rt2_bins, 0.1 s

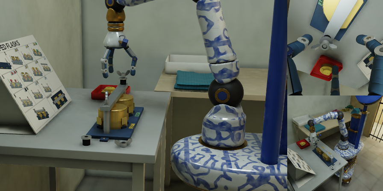R 440 -162 148, -1 0 -100, 100 -3 -1, 100, tips 0 -60 146, 49 28 147, -50 29 147. Base. Camera 222 1305 420, 8 -97 -24, -100 -8 2

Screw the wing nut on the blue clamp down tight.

0 130 128 129 128 128 128 32 128 126 128 129 128 128 128 128 128 128 128 128
